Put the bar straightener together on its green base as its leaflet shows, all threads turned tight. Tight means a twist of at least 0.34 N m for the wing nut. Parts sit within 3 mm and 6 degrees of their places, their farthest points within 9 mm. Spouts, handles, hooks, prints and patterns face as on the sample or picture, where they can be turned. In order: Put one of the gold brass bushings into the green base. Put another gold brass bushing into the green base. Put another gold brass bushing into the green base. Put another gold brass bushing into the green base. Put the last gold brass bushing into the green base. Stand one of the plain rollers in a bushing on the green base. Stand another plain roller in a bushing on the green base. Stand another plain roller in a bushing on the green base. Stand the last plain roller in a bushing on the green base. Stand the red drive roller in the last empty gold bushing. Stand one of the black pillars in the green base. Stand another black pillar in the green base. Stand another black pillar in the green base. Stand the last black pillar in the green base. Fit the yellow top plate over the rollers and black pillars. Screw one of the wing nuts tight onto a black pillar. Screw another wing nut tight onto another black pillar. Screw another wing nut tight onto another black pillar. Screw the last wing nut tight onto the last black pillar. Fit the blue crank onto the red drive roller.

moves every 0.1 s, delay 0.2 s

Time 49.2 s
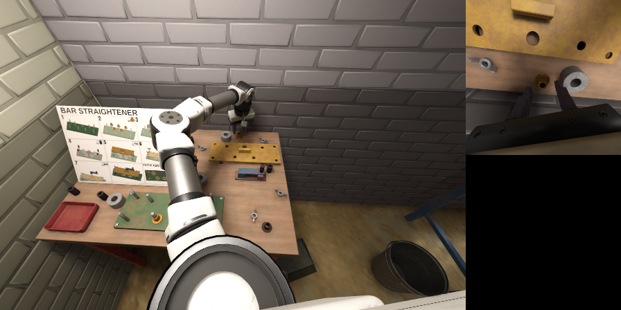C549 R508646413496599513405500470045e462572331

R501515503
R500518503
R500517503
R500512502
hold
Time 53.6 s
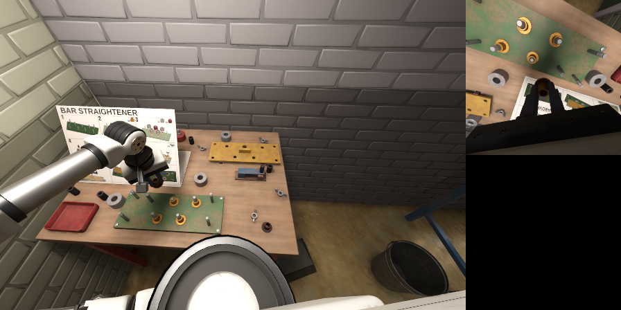C549 R433627328494599512414501448020e411553238

R488518496
R496510499
hold
R500500500
hold
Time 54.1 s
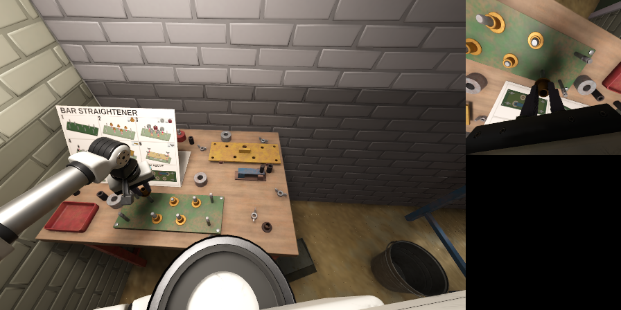C549 R423635324493599511415500447020e411558231

hold
R501503499
R501506499
R501507499
R500507499
R500508499
R500508500
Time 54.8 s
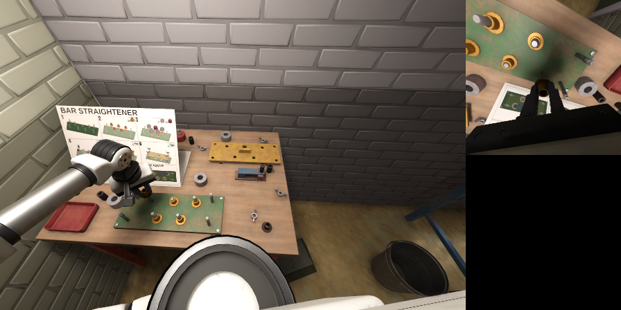C549 R424637324493599511415500447020e411559231

R500509501
R500509500
R500506500
R500502500
hold
